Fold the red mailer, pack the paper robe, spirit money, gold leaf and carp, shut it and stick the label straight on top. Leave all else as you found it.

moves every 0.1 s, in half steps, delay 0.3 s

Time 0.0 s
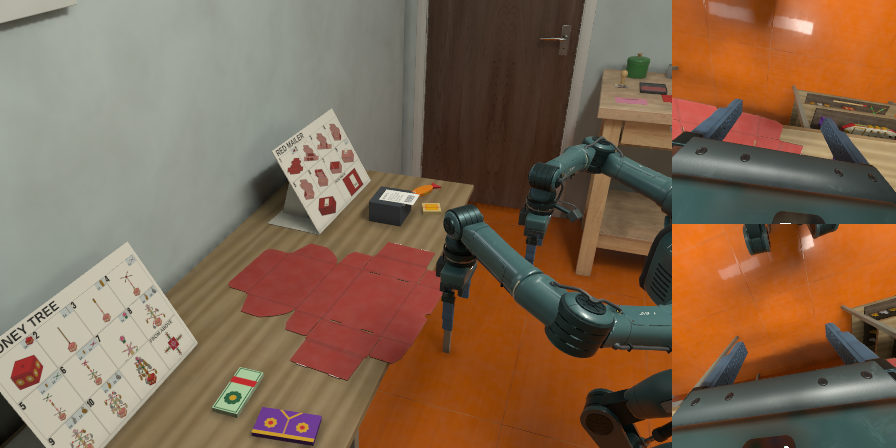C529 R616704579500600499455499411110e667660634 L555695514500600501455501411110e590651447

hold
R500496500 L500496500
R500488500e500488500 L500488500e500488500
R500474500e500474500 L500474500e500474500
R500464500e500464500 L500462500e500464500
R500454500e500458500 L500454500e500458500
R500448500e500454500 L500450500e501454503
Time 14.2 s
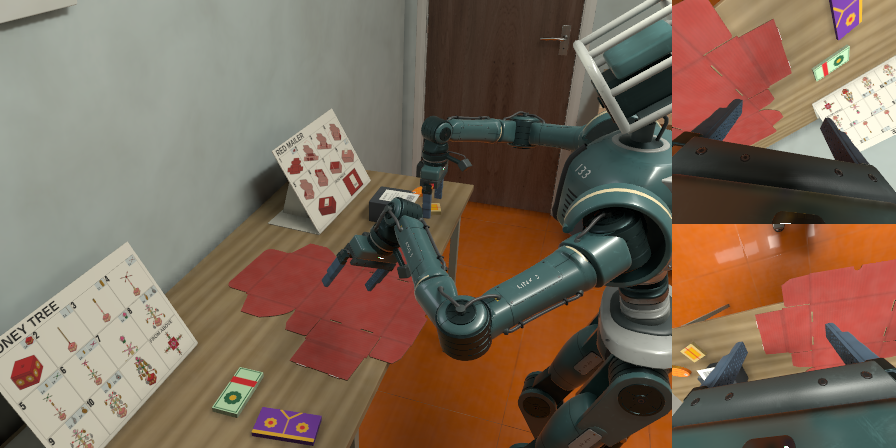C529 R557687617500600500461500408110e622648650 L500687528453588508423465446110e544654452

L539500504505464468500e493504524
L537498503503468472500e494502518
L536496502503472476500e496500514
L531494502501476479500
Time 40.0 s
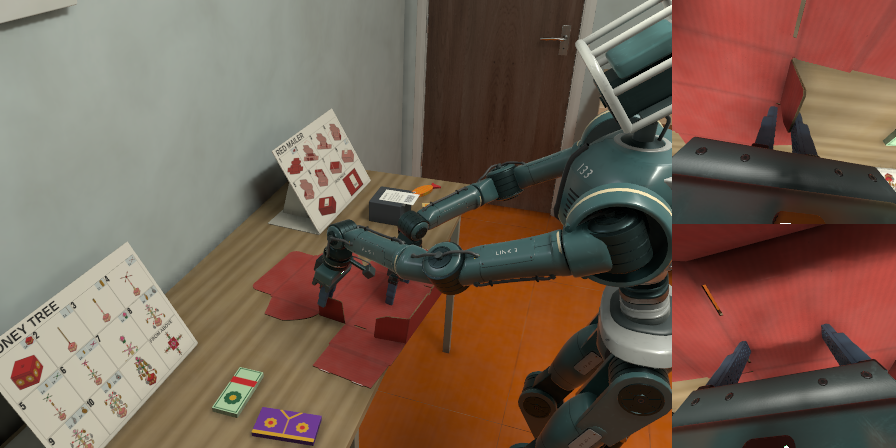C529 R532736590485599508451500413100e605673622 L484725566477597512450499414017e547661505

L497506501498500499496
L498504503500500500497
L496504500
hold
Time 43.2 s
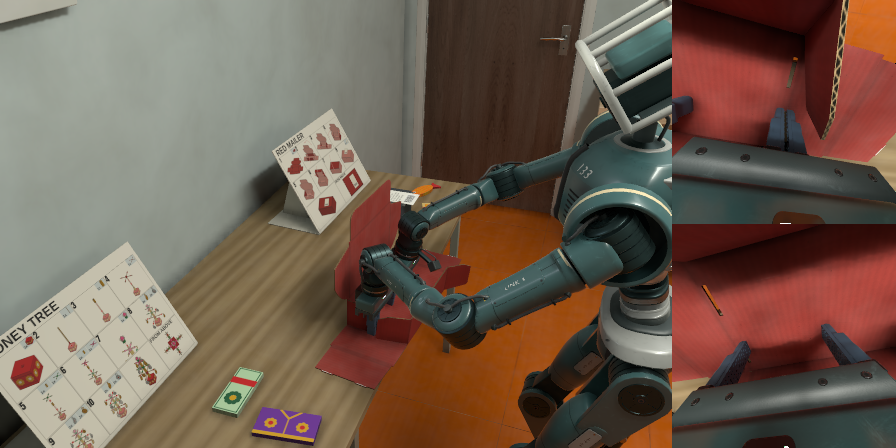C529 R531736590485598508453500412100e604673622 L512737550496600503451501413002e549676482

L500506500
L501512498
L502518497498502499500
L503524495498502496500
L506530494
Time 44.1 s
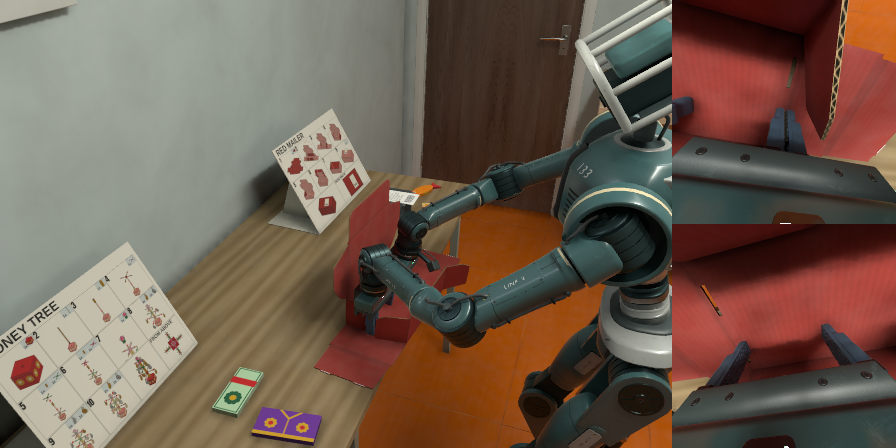C529 R531736590484598509453500412100e604672621 L512737550496600503451500413002e550675482

L506538490489500484500
L505536491488500481500
L505536491
hold
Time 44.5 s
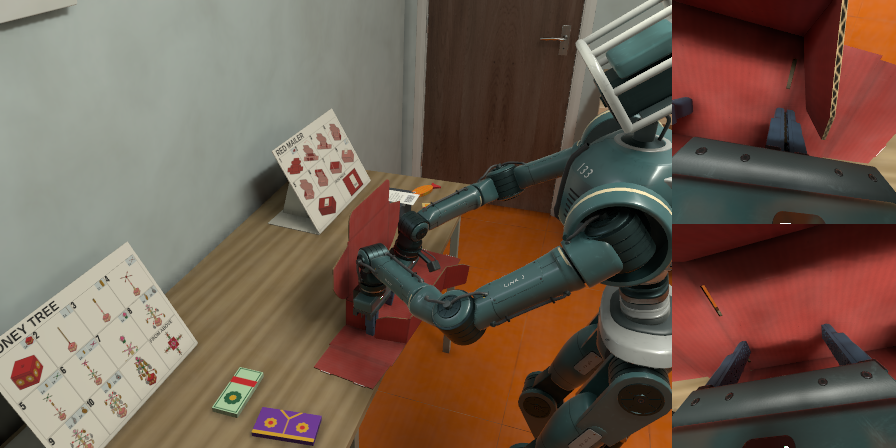C529 R531736590483598509453500412100e604673621 L513737549500600501451500413003e549675485

hold
L504536493491500488500
L504536493488500481500
L502538492486500480500
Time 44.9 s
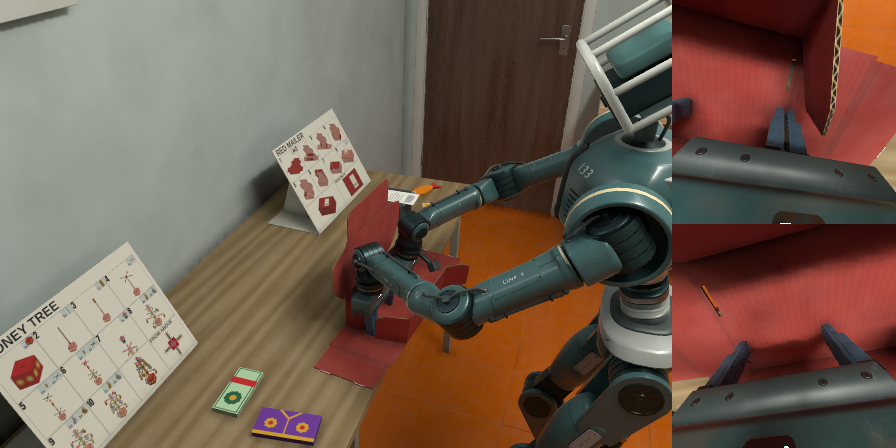C529 R531736590483598509453500412100e604673621 L513737549504600498451500413003e549674487

L502538492488500481500
L502538492
hold
L502538492492500490500
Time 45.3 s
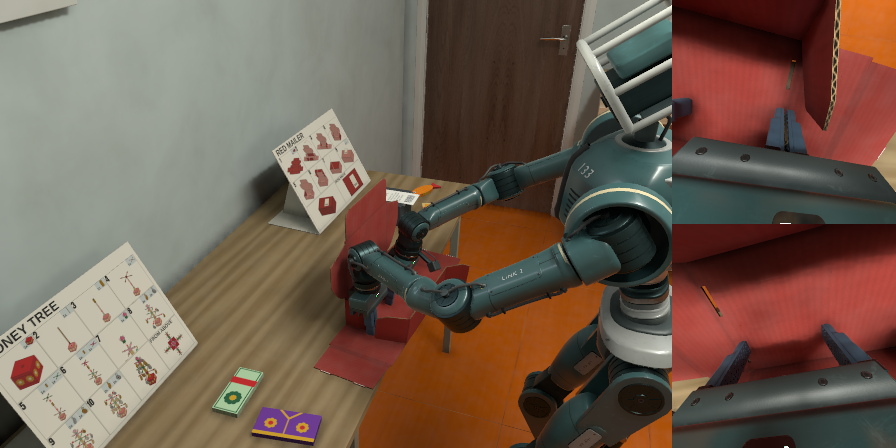C529 R531736590483598509453500412100e604673621 L513737549510599495451501413003e549672492

hold
hold
R493482500498502499460 L506540490
R488456505496502502460 L507542488492500493500
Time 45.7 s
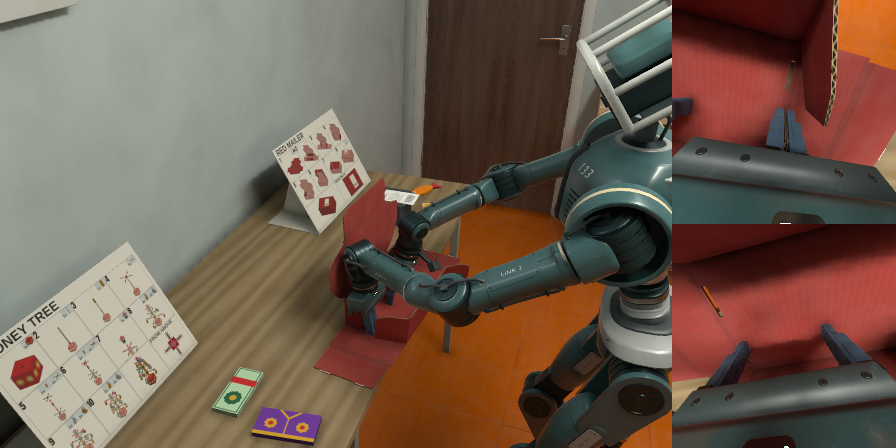C529 R531736590484598509453500412100e605673621 L513737549513599493451500413003e549672494

R497450533485502514460
R518464564471504525460
R532476588464504530460
R537480596460504532460e634498592
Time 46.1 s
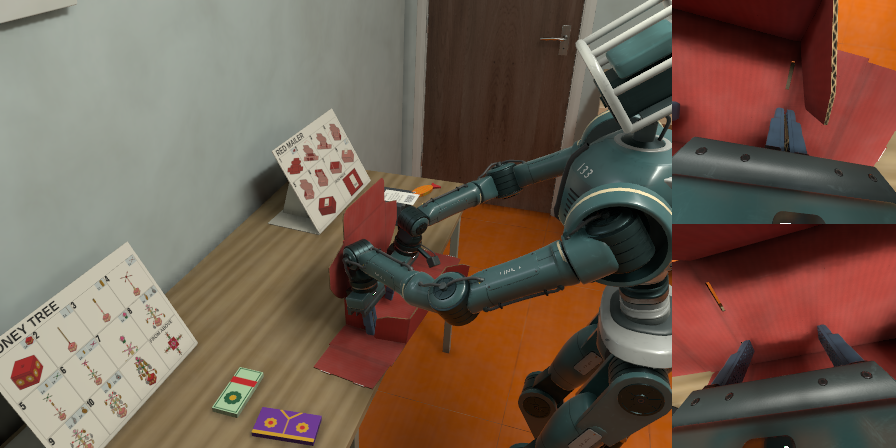C529 R530730590481598506452496412081e607671627 L513737549514599492450500413003e549671494

R538482597458504536460e638490577
R537484598459504534460
R519490602463504532460 L508542486
R492498600468504527500
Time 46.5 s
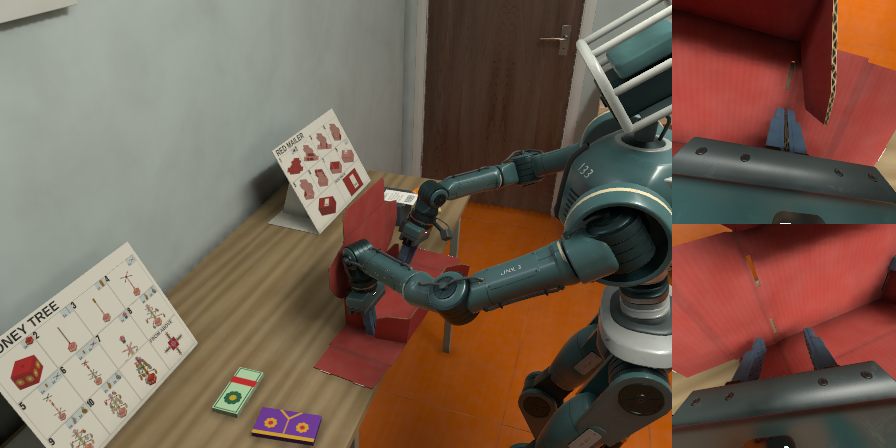C529 R538723609458589481455461420045e636671647 L513737549514599492450500413003e549671494

R451516583481502517500
R418532552
R420528497
R448518451
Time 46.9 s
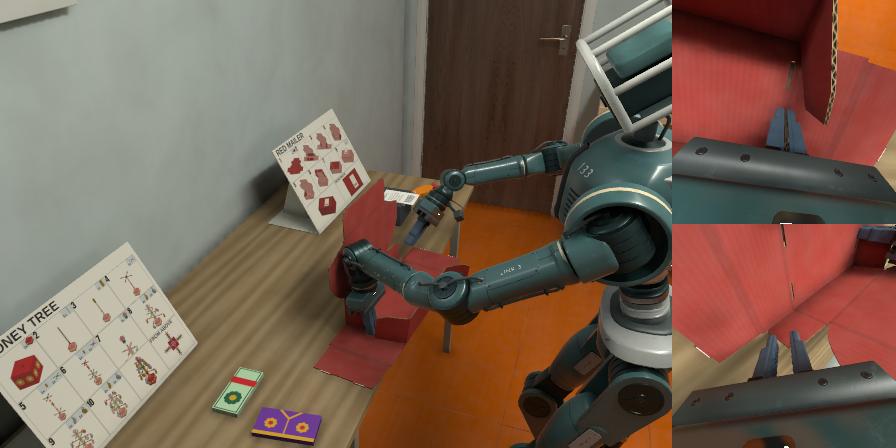C529 R541721631439569462465433435009e646672649 L513737549514599492450500413002e549671494

R493512438
R533508440
R547506440
R538508427e537498512
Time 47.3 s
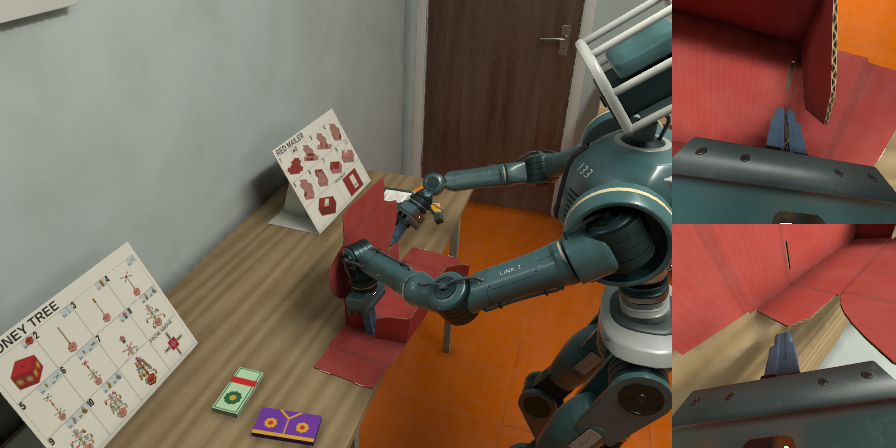C529 R528725628438568461466431436000e636675644 L513737549514599492450500413002e549671494

R519508421
R497504422
R474502426
R453502438
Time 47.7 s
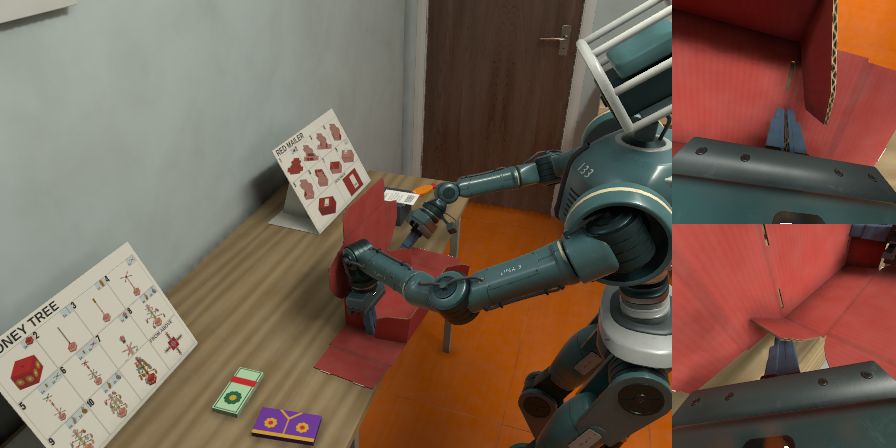C529 R537726615438568462465432435000e644675646 L513737549514599492450500413002e549672494

R434502459
R427502478
R451502489
hold
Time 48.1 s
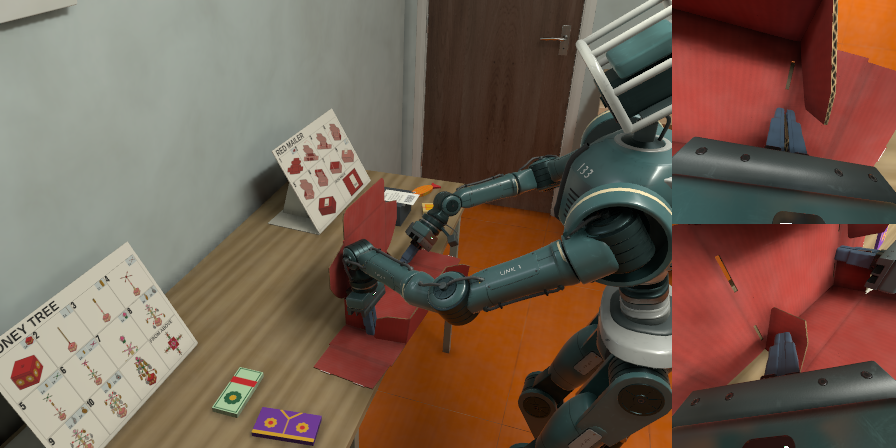C529 R530725600438568461465432435000e634679640 L513737549514599492450500413002e549672494

hold
hold
R521468508519500488500
R554434511536498475500
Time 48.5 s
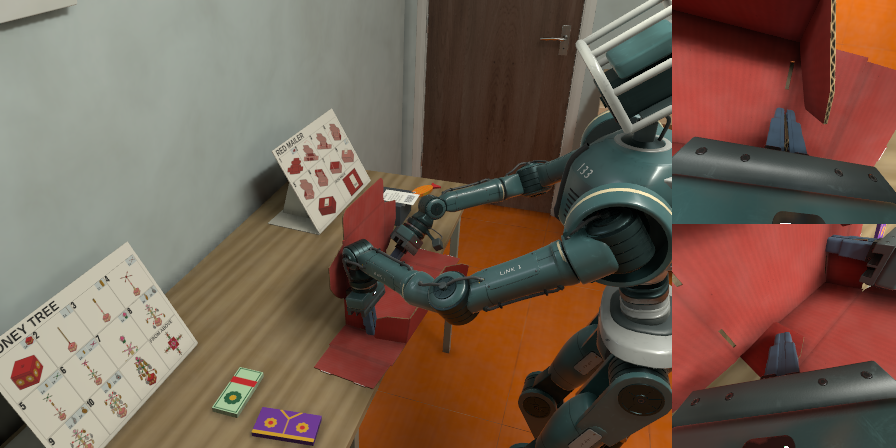C529 R523725598439569461465432435000e629679637 L513737549514599492451500413002e549671494

R585440506539500469500
R607466496537500468500e515458534
R621482488532498470500e518466529
R626492483529498471500
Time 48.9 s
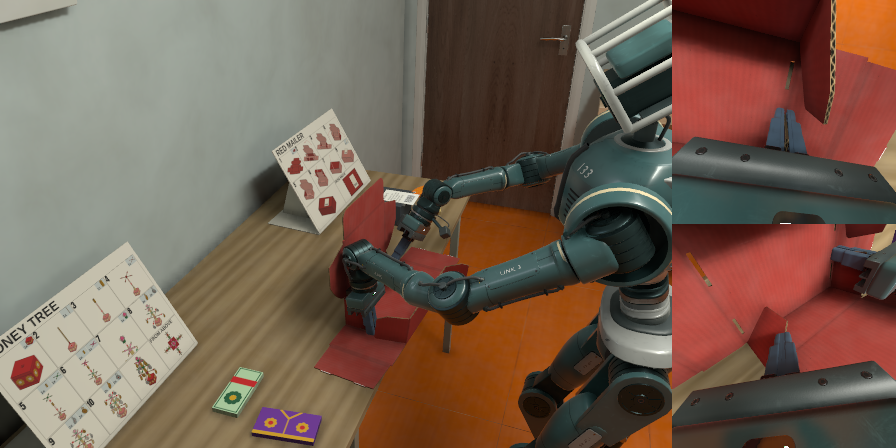C529 R534715598450583476458452423000e629672643 L513737549514599492451500413002e549671494

R627498482527498470500
R624502482526498471500
R610528486524498475500
R588562489520498482500
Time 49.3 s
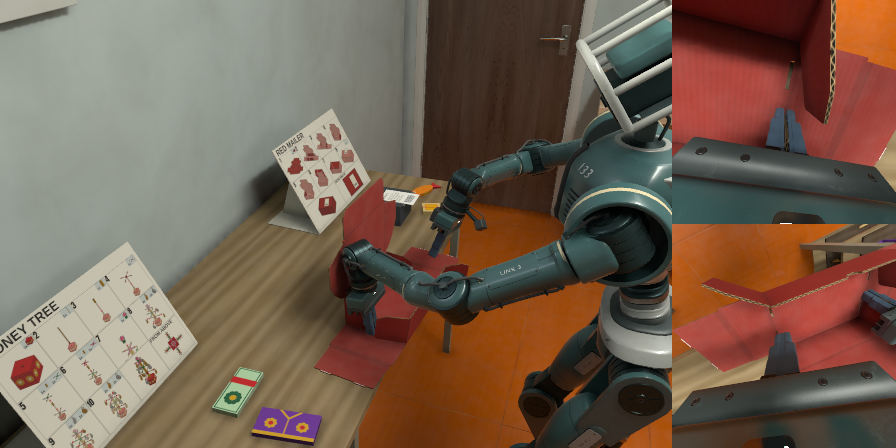C529 R562711595469595496452481415000e633667648 L513737549514599492451500413002e549671494

R549594496512498491500e519528491
R510606506505500499500
R475578527
R450536545
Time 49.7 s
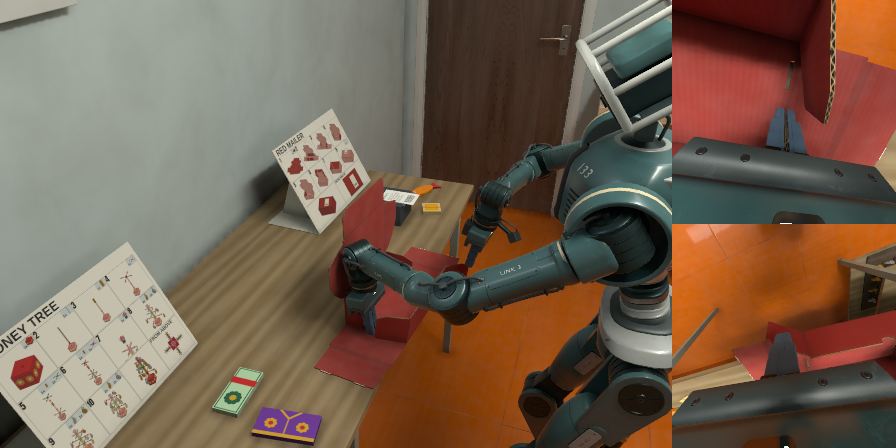C529 R581723592480598510451499413000e636671647 L513737549514599492451500413002e549671494

R440512558
R438504559
R430502540498498496500
R420502513496500491500
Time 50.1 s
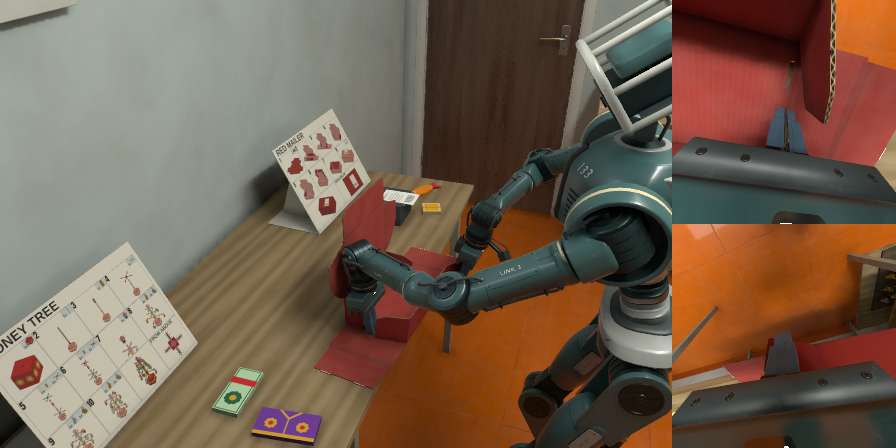C529 R572734601480597511451500413000e637672646 L513737549514599492451500413002e549671494

R421502488494500483500e422498463
R429502467488500477500e415496452
R445502444484500472500
R464502428484500472500
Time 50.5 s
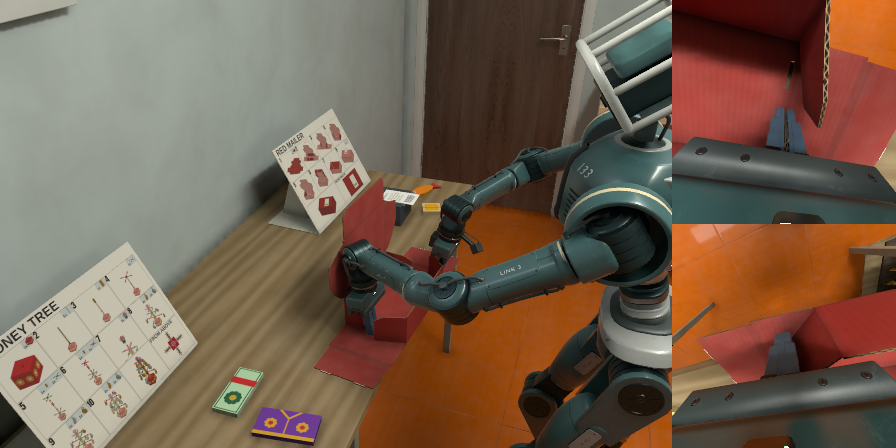C529 R557734605487599507451500413000e625671642 L513737549514599492451500413002e549672494

R492502419486500473500
R517502424488500477500
R516504454
R501498487
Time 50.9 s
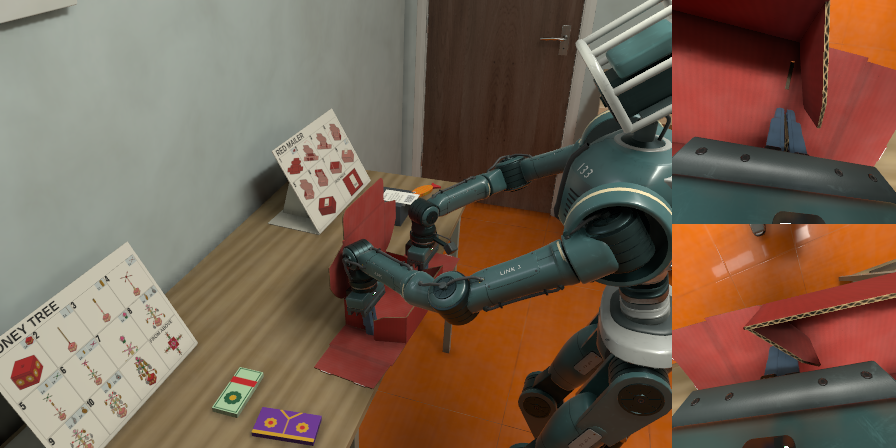C529 R550733590508600496452500412000e610672629 L513737549514599492451500413002e549671494

R486462515505500512500
R479422532513500526500
R498406522519500534500e519462551
R523410500522500538500e524468546
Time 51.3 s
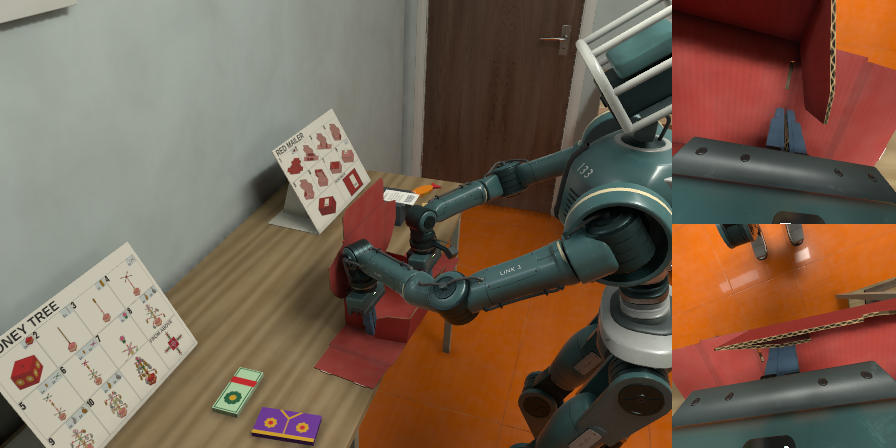C529 R551730585509599494452499412000e609672628 L513737549514599492451500413002e549671494

R556442475521500535500
R579484461517502531500
R581520457515502525500
R567544465513500521500
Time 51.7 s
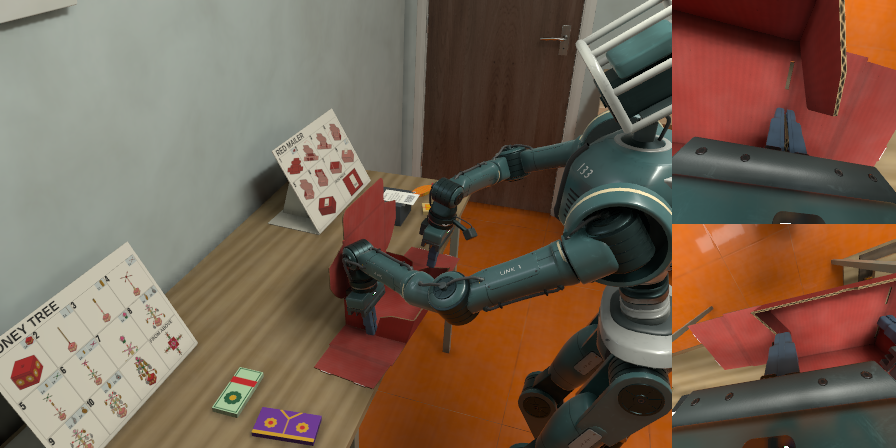C529 R557711585481598510452500412000e614666638 L513737549514599492451500413002e549671494

R532566482508498514500
R497576501505500508500e516522493
R467546517502500504500
R450506526
